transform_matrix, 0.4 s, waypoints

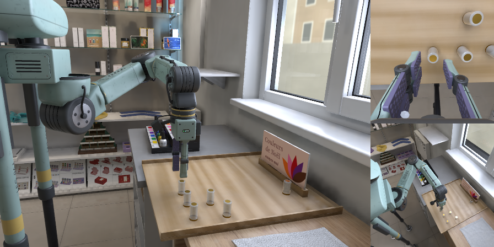R 534 -110 88, 0 1 -100, 0 -100 -1, 35. Base. Camera 390 -801 402, 21 95 -25, 98 -21 2
matrix: 1.000 0.001 -0.004 0.534 0.001 -1.000 0.008 -0.110 -0.004 -0.008 -1.000 0.088; gripper: 0.035
base: 0.000 0.000 0.000

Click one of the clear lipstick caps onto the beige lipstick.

matrix: 1.000 0.001 -0.002 0.534 0.001 -1.000 0.001 -0.111 -0.002 -0.001 -1.000 0.050
